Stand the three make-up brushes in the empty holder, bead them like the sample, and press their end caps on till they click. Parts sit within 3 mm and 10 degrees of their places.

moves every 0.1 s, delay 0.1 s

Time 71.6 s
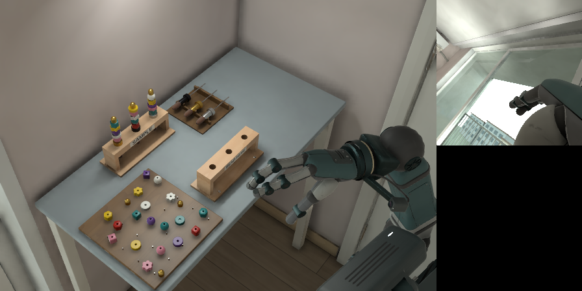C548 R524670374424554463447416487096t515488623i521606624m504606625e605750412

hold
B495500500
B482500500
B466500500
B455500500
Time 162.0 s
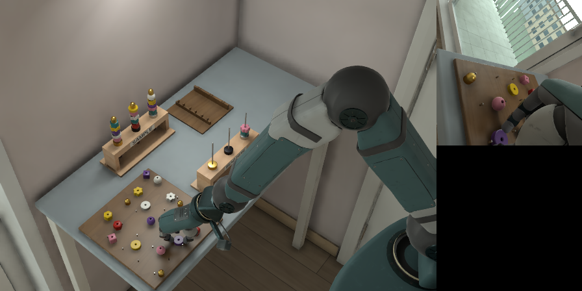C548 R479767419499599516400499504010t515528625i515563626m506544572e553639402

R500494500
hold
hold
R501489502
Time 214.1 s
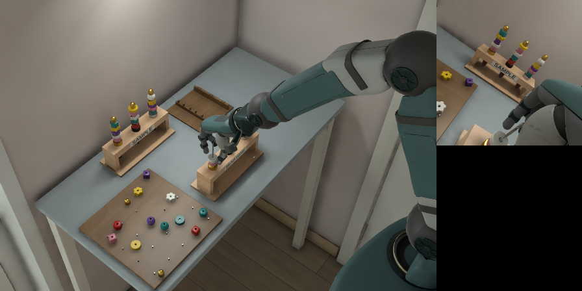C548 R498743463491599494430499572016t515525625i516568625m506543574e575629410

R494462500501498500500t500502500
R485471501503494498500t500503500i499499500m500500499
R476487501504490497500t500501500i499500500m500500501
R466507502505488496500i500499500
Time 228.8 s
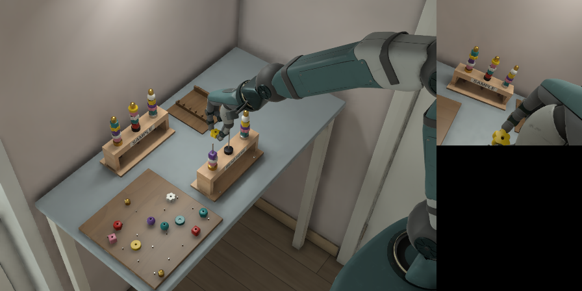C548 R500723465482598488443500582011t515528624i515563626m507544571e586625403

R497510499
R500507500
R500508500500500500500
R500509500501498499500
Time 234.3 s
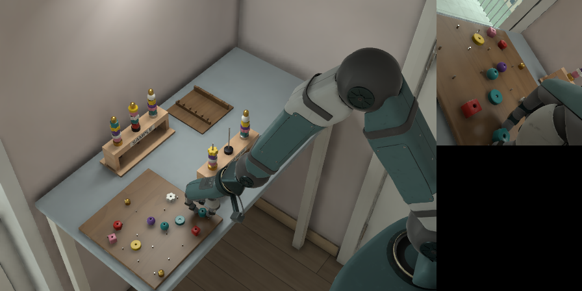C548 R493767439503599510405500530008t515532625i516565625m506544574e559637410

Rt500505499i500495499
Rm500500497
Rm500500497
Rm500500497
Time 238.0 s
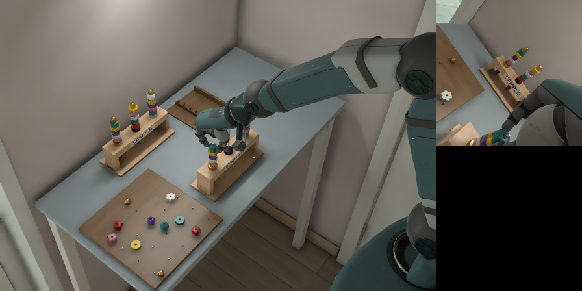C548 R499735463505599509412500548009t515531625i515565625m506544568e579627407

Rt500496500i500501500m500500502
Rm500499504
hold
Rm500499504
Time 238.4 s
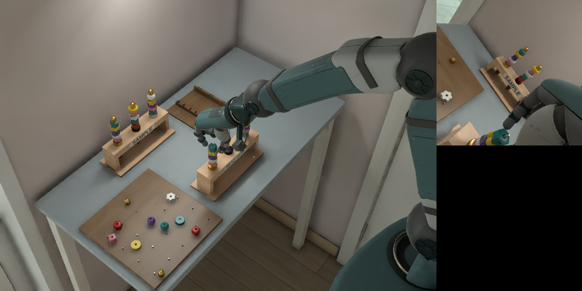C548 R499735463505599509412500548015t515526625i515568625m506544569e579627407

Rm500500502
Rm500500502
Rm500501502
R500498500
R499490500
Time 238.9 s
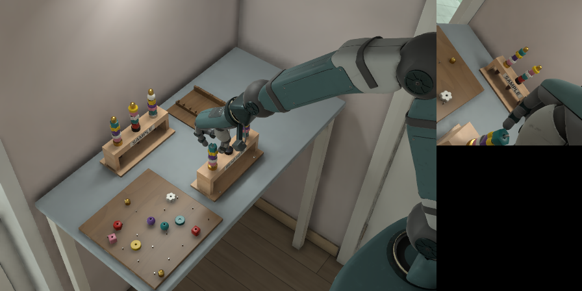C548 R499735463505599509412500548015t515526625i515568625m506543574e579627407

R496481498
R488483493498500501500
R477492487497500502500
R466508481496500503500
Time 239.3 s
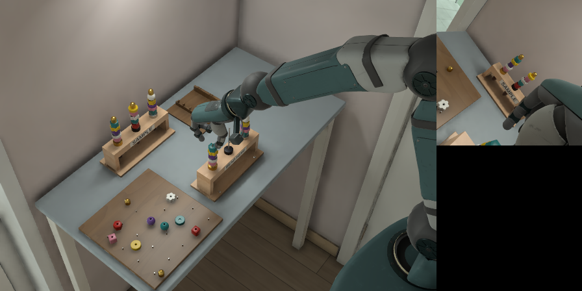C548 R496729462504600508412500548015t515526625i515568625m506544574e580626405

R460521477495500504500
R458527475495500504500
R457528475495500504500
R457529474494500504500
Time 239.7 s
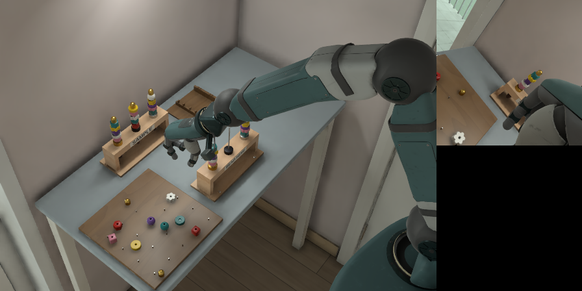C548 R479737452499600501412499547015t515526625i515568625m506544574e570631407

R457529474494501504500
R457529474494501504500
R457529475494502503500
R457529475494502503500
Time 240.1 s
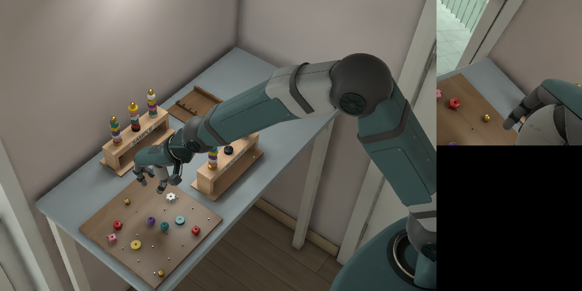C548 R461749442495600492413499549015t515526625i515568625m506544574e555639409

R458527476494502503500
R466522480495502503500
R476516485497501503500
R487509492498501502500
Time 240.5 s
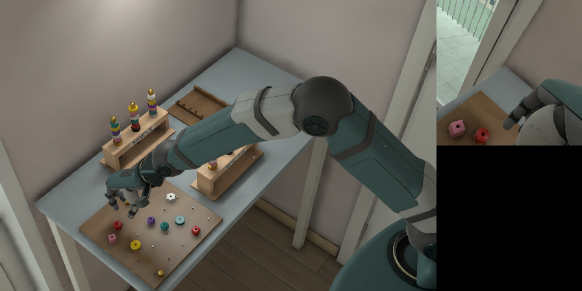C548 R446759433492598485414501551015t515526625i515568625m506544574e542650408

R495503496
hold
hold
R500506499
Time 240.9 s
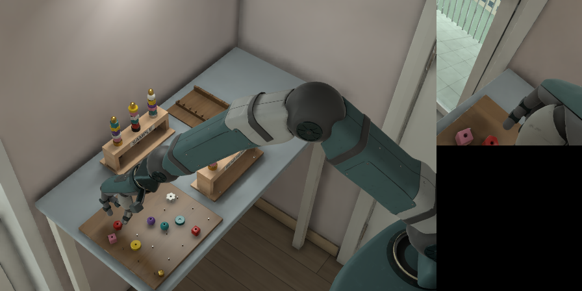C548 R443761431490598484414500552015t515526625i515568625m506544574e540653408

R499513497500499500500
R499516497
R499514497
R500509499
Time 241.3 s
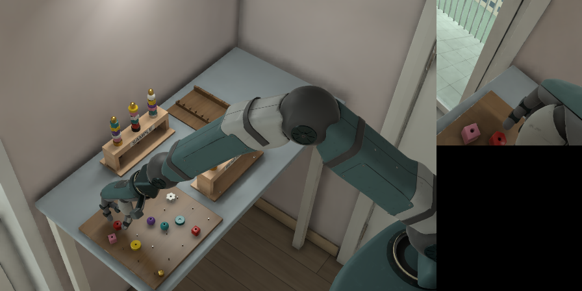C548 R443766430491598484414500551015t515526625i515568625m506544574e538655408

hold
R500500500
Rt501506500i500496500
hold
Rt501506500i500496500
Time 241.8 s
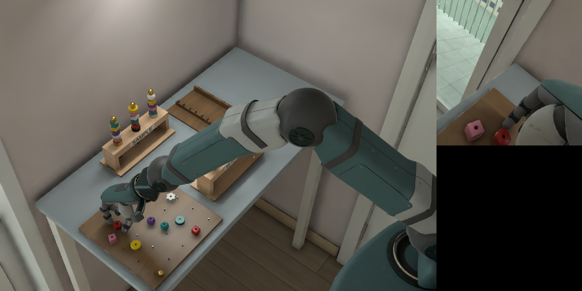C548 R443767430490598484414500551014t515527625i515567625m506544574e537657408

Rt500506500i500495500
Rt500505500i500495500
Rt500504499i500497499m500500499
Rt500504498i500496498m500500497
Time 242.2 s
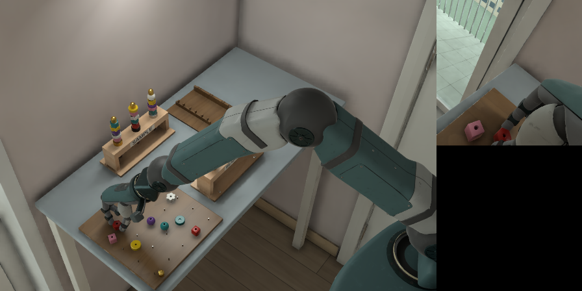C548 R443767430490598484414500551007t515532625i515564626m506544574e537657408

hold
Rt500507498i501493499m500500497
Rm500500497
hold
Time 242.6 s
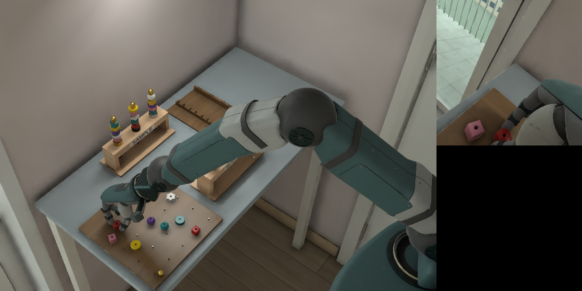C548 R443767430490598484414500551006t515532624i515563625m506544572e537657408

R500498500m500500497
R501490501
R504480503
R513473509500502500500
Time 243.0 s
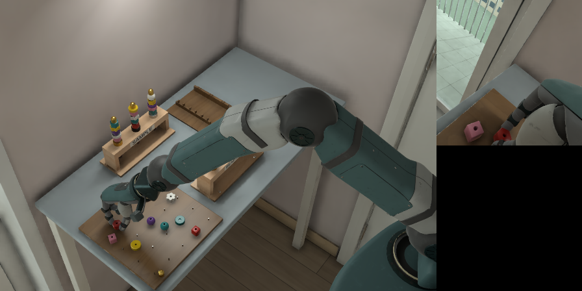C548 R443766430490598484414500551006t515533625i515563626m506544568e538656408

R524471516500504500500
R532472523500506500500
R536474526500507500500
R538475527500507500500
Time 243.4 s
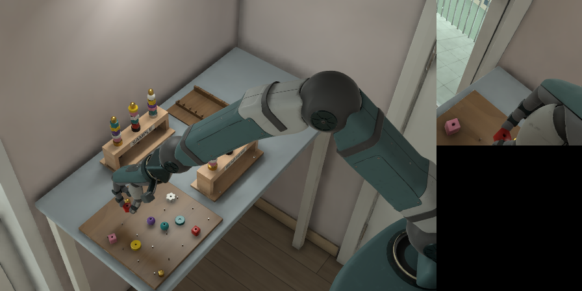C548 R452754436489598484417500555006t515533625i515563626m506544568e547646409

R539475527500507499500
R539475528500507499500
R539476528500508499500
R539476528500508500500
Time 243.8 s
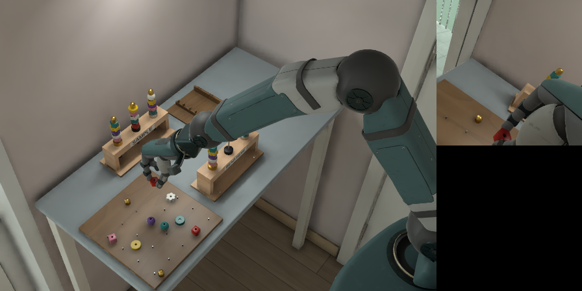C548 R467744447488598486423500564006t515533625i515563626m506544568e559637409

R538475528500508500500
R538475529500509499500
R539475529500509499500
R540477529500509499500
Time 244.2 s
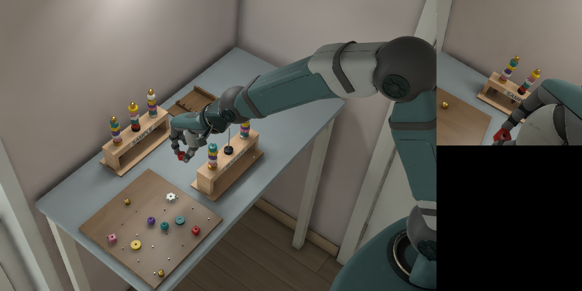C548 R483734458486598487431500573006t515533625i515563626m506544568e572630408

R541479529500510499500
R541483530500510500500
R540487529500510500500
R534491524500508499500
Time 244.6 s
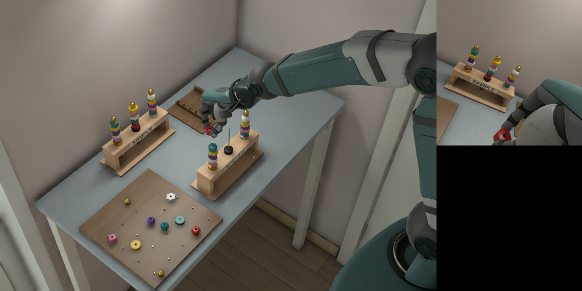C548 R499725469484598489442500582006t515533625i515563626m506544568e583626406

R525494518500506499500
R514497511
hold
hold
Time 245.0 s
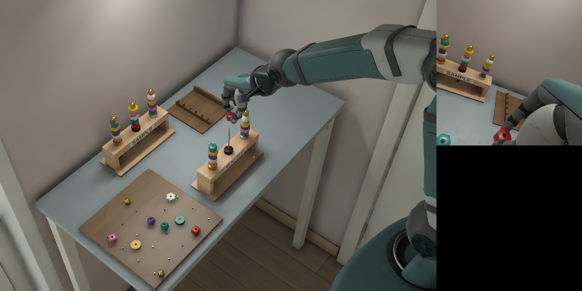C548 R509722477484598491450500587006t515533625i515563626m506544568e588625404

R500500501500500500500
hold
hold
R498510498
R496520496500499500500
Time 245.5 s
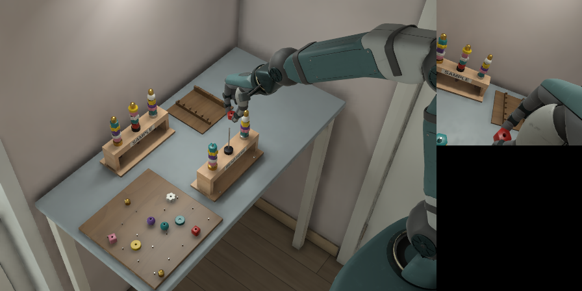C548 R510722477484598491450500587006t515533625i515563626m506544568e588625405

R496518497
R499510499
R501506500
R500508500
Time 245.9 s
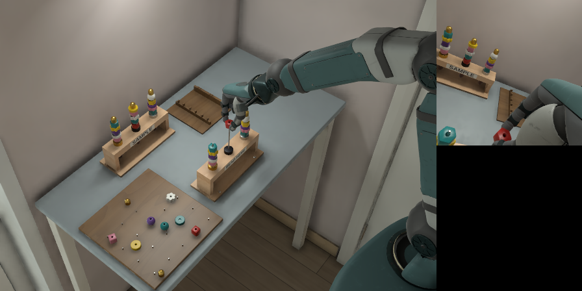C548 R509729476484598490449500586006t515533625i515563626m506544568e585626407

R499510500
R500512500
R500516500501497498500
R500522500503494496500
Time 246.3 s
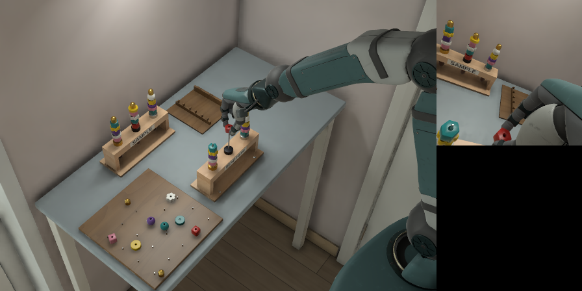C548 R509733476484598491449500586006t515533625i515563626m506544568e583627409

R499527499504492495500
R499528499504492495500
R499525499503493496500
R499521500502495497500t500505499i501495498
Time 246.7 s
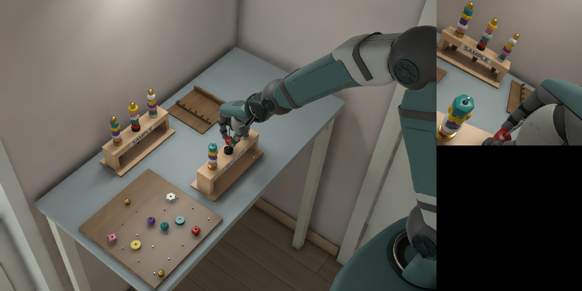C548 R508744476492599494440500580006t515533625i515563626m506544568e578629414

R500512500t500502500i500498500
R500504500t500499500i500501500
Rt500497500i499504500
Rt500495500i500505500
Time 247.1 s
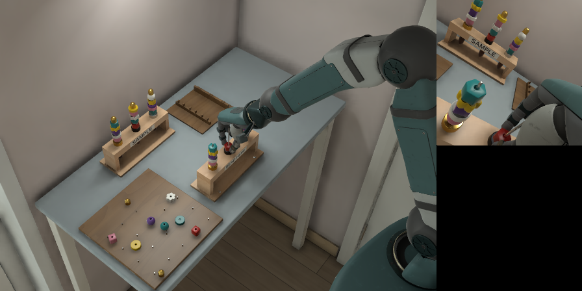C548 R508748476494600495437500578008t515531625i515564626m506544568e575631416

R500500500t500494499i500505499m500500502
Ri500503500
Rt500498500i500500499m500500502
Ri500499500m500500502
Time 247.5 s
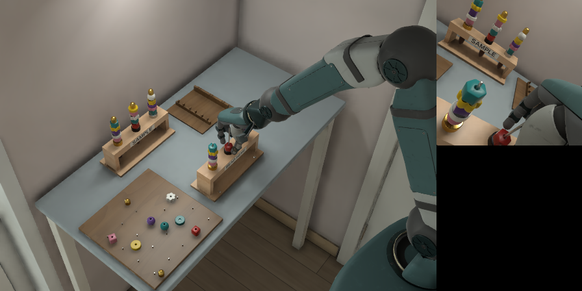C548 R508748476494600495437500578016t515526624i515569626m506544569e575631416

Rm500500502
Rm500500502
Rm500500502
Rm500500502
R500498500m500500502
R500490500m500500502
R500479500
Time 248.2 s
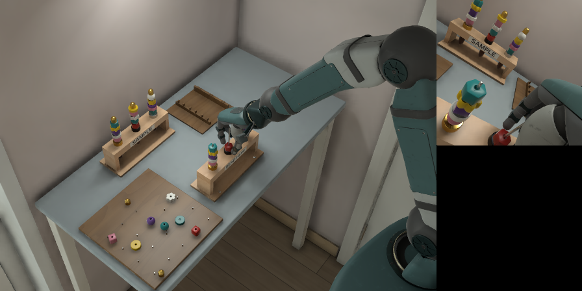C548 R508748476494600495437500578015t515526625i515568625m506544573e575631416

R500466499500499500500
R499458498501498500500
R494464492502495499500
R488476485503491498500t500501500i500499500
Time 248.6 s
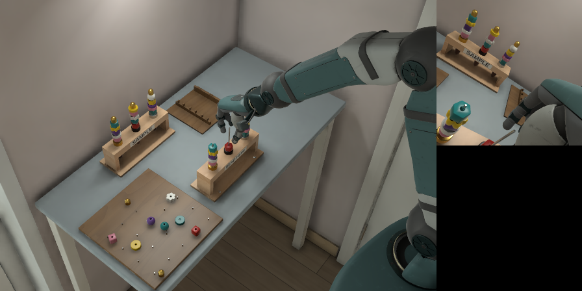C548 R508736476494600496436499577015t515526625i515568625m506544574e581628410

R483489479504487497500
R481495475506484497500
R480500473506483496500
R479503472506483497500
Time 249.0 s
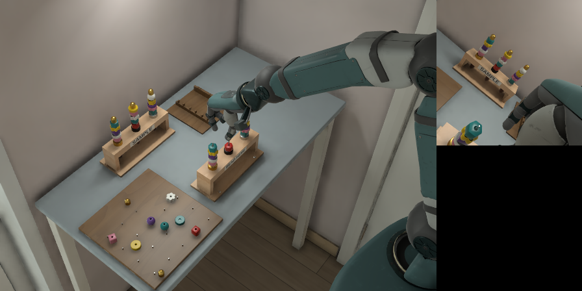C548 R503729468498600501424498565014t515526625i515567625m506544574e583626405

R479508472506483497500
R480513471506483497500
R480518471506483498500
R479522471507483498500
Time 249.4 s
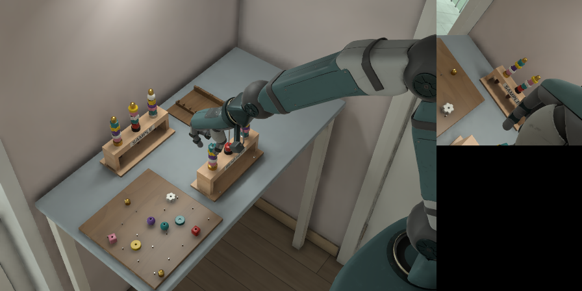C548 R495732458502599511410497544014t515526625i515567625m506544574e580627404

R479524471507484498500
R480525471507484498500
R480525471507484498500
R480525471507484499500
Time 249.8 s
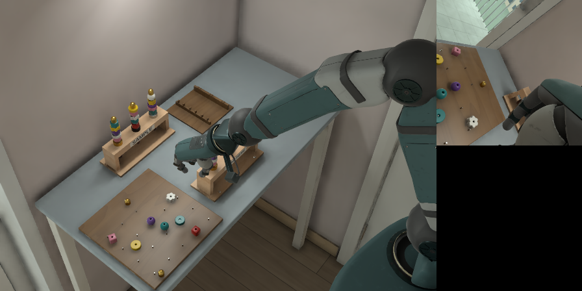C548 R486741447501598521402496521014t515526625i515567625m506544574e572629404

R480525471507484499500
R481525470508483499500
R481525471508484499500
R481524472507485499500
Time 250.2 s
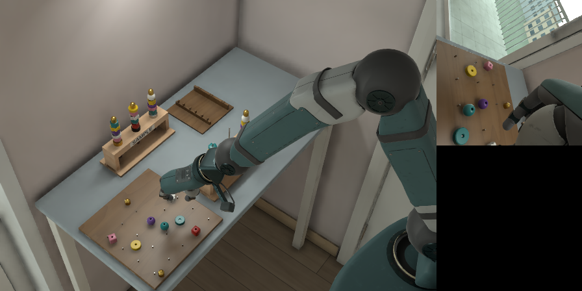C548 R478752436497595531400498497014t515527625i515567625m506544574e562634404

R484520476506488499500
R489514482504491500500
R494507490502495500500
R498502495501498500500
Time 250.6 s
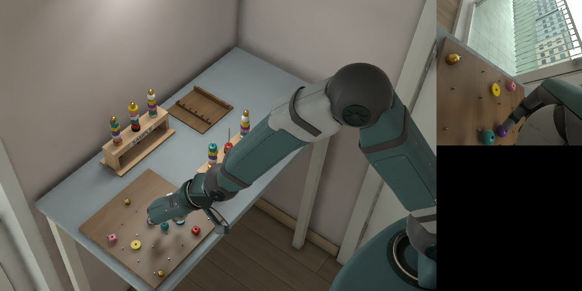C548 R472760427492592539402500479014t515527625i515567625m506544574e554639402

hold
hold
R499506504498503500500
R498512508496506499500
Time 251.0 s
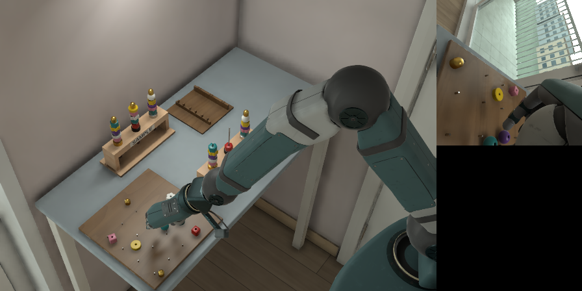C548 R471761426491592539403500477014t515526625i515567625m506544574e553639402

R499516508
R499514506499502500500
R500509503
R500503502
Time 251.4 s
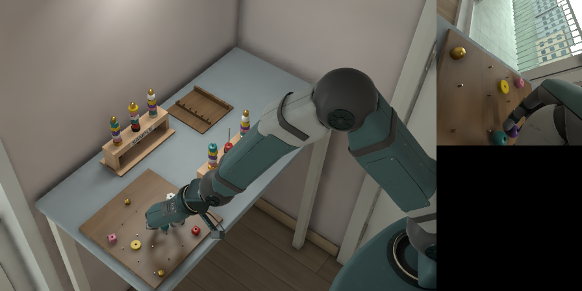C548 R471766428494593536402500482014t515526625i515567625m506544574e549643404

hold
Rt500506500i500495500
hold
Rt500506500i500495500
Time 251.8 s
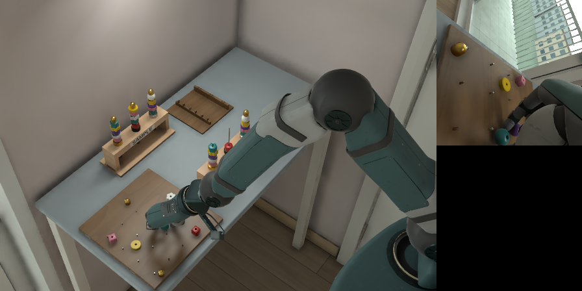C548 R471767429494593536401500483011t515529625i515565626m506544574e549643405

Rt500506500i500494500
Rt500502499i500498499
Rt500505498i500495498m500500498
Ri501495498m500500497
Rt500507499i501494499
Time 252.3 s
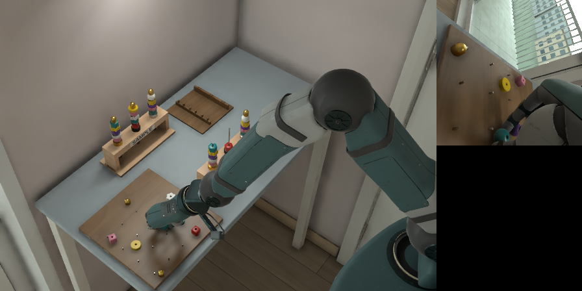C548 R471767429494593536401500483006t515532625i515562625m506544574e549643405

R500500500m500500497
hold
Rt501506498m500500497
R500498500
